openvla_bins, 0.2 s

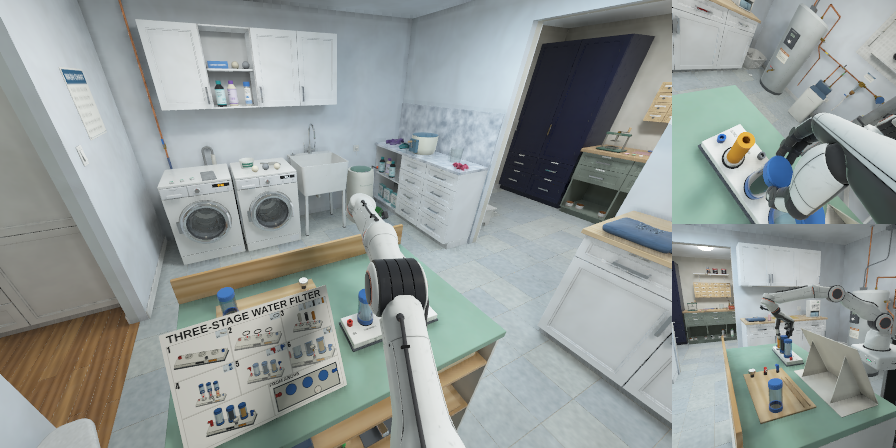R 186 217 902, 1 88 48, 65 36 -67, 49, tips 23 30 177, 34 101 178, 9 100 178, -14 61 80, -31 59 73. Base. Camera 1644, 0 -88 -48

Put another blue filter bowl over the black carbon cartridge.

128 127 129 129 146 138 64 127 119 130 128 134 130 128 132 129 128 128 128 128 128 128 128 128 128
